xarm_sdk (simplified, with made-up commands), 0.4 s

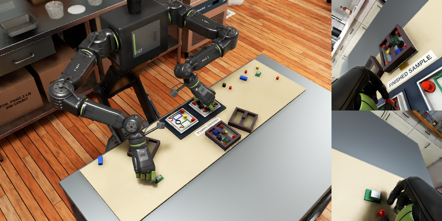R 562 -367 28, 0 0 -100, 94 -33 0, 12, tips 18 28 106, 18 67 108, 6 44 75, -10 41 66, -22 39 60. L 469 40 57, -5 27 -96, -98 -18 -1, 2, tips 18 -34 107, 19 -56 109, 7 -45 64, -10 -42 58, -21 -41 52. Base. Camera 1146 -780 1122, -53 45 -72, 65 76 0
right.set_servo_cartesian([561.8, -367.4, 28.1, -179.9, -0.2, 70.4])
right.set_gripper_position(109)
right.move_thumb(17.5, 27.8, 106.4)
right.move_index(17.5, 66.5, 107.9)
right.move_middle(6.2, 43.7, 74.5)
right.move_ring(-9.9, 40.6, 65.9)
right.move_little(-21.7, 38.9, 59.8)
left.set_servo_cartesian([468.5, 40.2, 57.1, -179.7, 16.0, -79.5])
left.set_gripper_position(15)
left.move_thumb(17.8, -33.6, 106.8)
left.move_index(18.8, -56.0, 108.6)
left.move_middle(6.6, -44.6, 64.5)
left.move_ring(-9.6, -41.9, 58.0)
left.move_little(-21.5, -41.3, 52.3)
base.move(0.0, 0.0, 0.0)

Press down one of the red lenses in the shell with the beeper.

right.set_servo_cartesian([561.9, -364.8, 28.5, -179.9, -0.2, 70.5])
right.set_gripper_position(113)
right.move_thumb(17.4, 27.2, 106.2)
right.move_middle(6.1, 44.1, 74.3)
right.move_little(-21.4, 38.4, 59.4)
left.set_servo_cartesian([468.7, 43.2, 56.0, -179.7, 16.1, -79.5])
left.set_gripper_position(0)
left.move_thumb(18.4, -37.9, 104.6)
left.move_index(19.4, -52.1, 106.1)
left.move_middle(6.6, -44.7, 64.5)
left.move_ring(-9.8, -41.4, 58.6)
left.move_little(-21.2, -41.3, 52.2)
